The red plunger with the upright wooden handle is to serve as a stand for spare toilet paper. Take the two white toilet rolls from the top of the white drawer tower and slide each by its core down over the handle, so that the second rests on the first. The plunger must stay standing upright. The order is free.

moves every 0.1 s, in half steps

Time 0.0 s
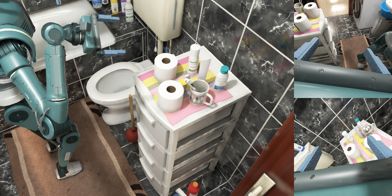C552 R473639427588532535519543412110e417685368 L406667527531549418405525479110e338692592

hold
R504510506498500500500
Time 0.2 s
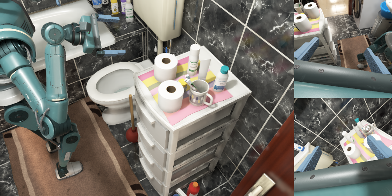C552 R473639427588532535519543412110e417685368 L406667527531549418405525479110e338692592

R510526514494498502500
R518548526490496502500
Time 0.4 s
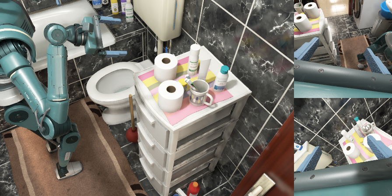C552 R475642429587534535520541411110e417686369 L406667527531549418405525479110e338692592

R527568538486494504500
R533584548480494504500
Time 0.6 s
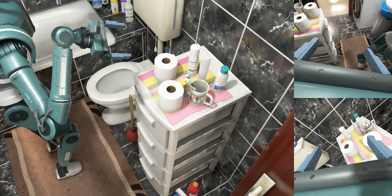C552 R478650434586538535521536409110e416688369 L406667527531549418405525479110e338692592

R535590550480494504500
R535592552480492504500
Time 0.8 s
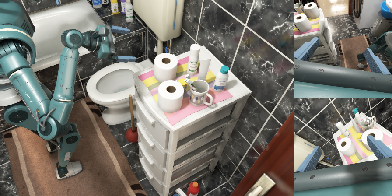C552 R482660439585541534523529407110e415688369 L406667527531549418405525479110e338692592

R535592552480492506500
R535590552480492506500
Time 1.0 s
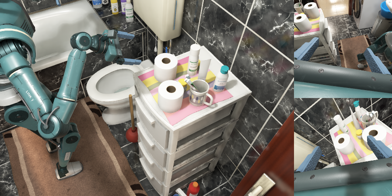C552 R486670444583546533525523406110e416687369 L406667527531549418405525479110e338692592

R535590554480492504500
R537592553478492504500
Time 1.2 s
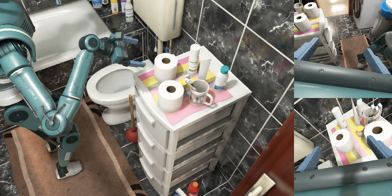C552 R489680450581550531527516405110e418687370 L406667527531549418405525479110e338692592

R535592552480492504500
R535590552480492506500
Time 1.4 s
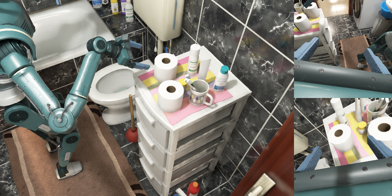C552 R492687454580553530528511405110e421690375 L406667527531549418405525479110e338692592

R533584548480494504500
R527568540484494504500
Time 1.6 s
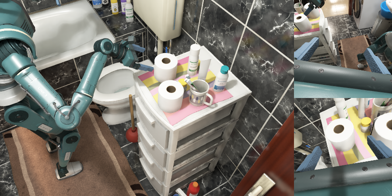C552 R497698460578557527531503405110e424695381 L406667527531549418405525479110e338692592

R518550530490496502500
R512526516494498502500
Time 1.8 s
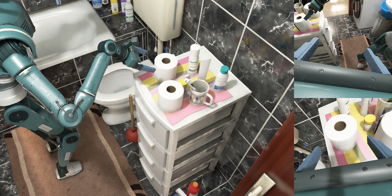C552 R498703462577559526532500405110e425697385 L406667527531549418405525479110e338692592

R504512506
hold
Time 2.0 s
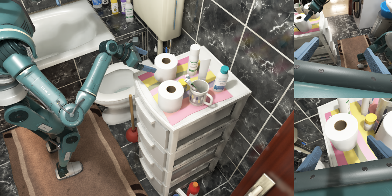C552 R499703463576559526532500405110e426698386 L406667527531549418405525479110e338692592

hold
R502500500
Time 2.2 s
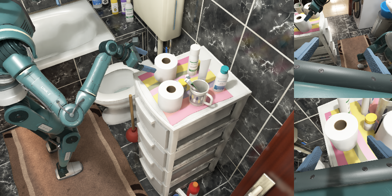C552 R499704463576559526532500405110e425698386 L406667527531549418405525479110e338692592

R512510506
R524520510
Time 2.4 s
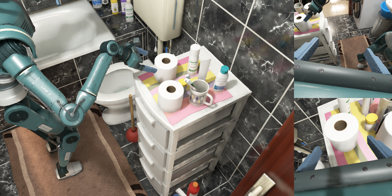C552 R500705463576559526532500405110e426698386 L406667527531549418405525479110e338692592

R536532513502500500500
R544536517502500502500
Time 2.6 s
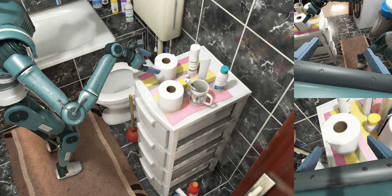C552 R503707464576559526532500405110e426699389 L406667527531549418405525479110e338692592

R542534517
R538524515
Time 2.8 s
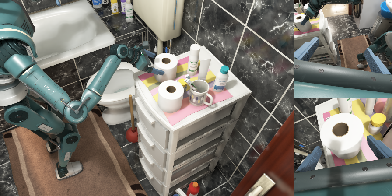C552 R509712466576560526532501405110e427701392 L406667527531549418405525479110e338692592

R532516512
R530510512
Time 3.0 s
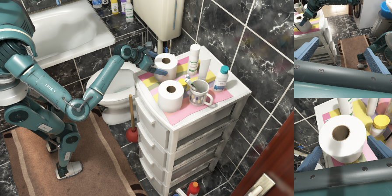C552 R513713468576560526532501405110e428701395 L406667527531549418405525479110e338692592

R530510512
R530508512
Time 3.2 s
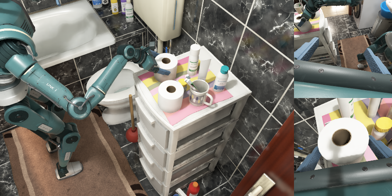C552 R516714469576560526532501405110e429702397 L406667527531549418405525479110e338692592

R528506510
R524504510
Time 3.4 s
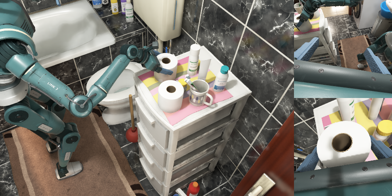C552 R519715470576559527532501405110e431702400 L406667527531549418405525479110e338692592

R514504506
hold
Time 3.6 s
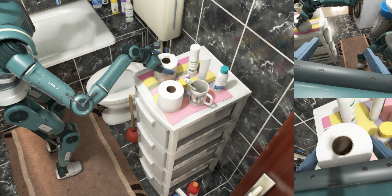C552 R520715470576560526532501405110e431702401 L406667527531549418405525479110e338692592

hold
R500500500500500500490
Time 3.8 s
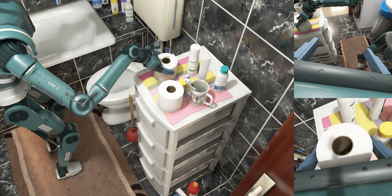C552 R520715470576559526532501405110e431702401 L406667527531549418405525479110e338692592

R500500500
hold
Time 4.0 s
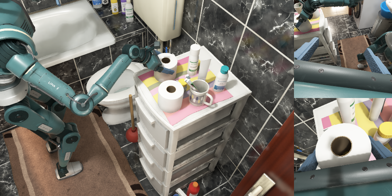C552 R520715470576560526532501405103e431702401 L406667527531549418405525479110e338692592

hold
hold
hold
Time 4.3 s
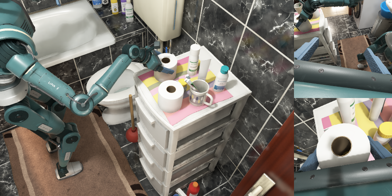C552 R520715470576559526532501405101e431702401 L406667527531549418405525479110e338692592

R500482500
R500464500
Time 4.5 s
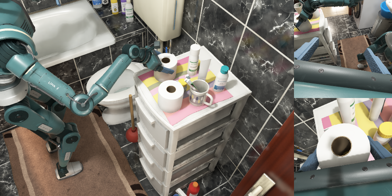C552 R520715470576560526532501405101e432701401 L406667527531549418405525479110e338692592

R500454498
R500458498
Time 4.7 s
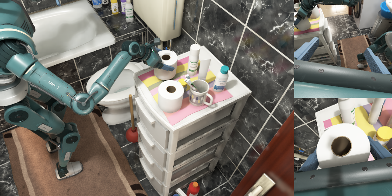C552 R520709470576560526532501405101e433700401 L406667527531549418405525479110e338692592

R500474500
R500490500500500500497
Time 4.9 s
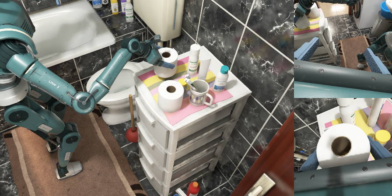C552 R520706470576560526532501405101e434698401 L406667527531549418405525479110e338692592

R500498500502500500496
R500498500502500500509
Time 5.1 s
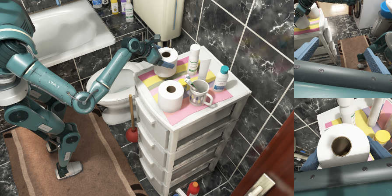C552 R520706470576559527532502405099e434698401 L406667527531549418405525479110e338692592

R500500500
hold
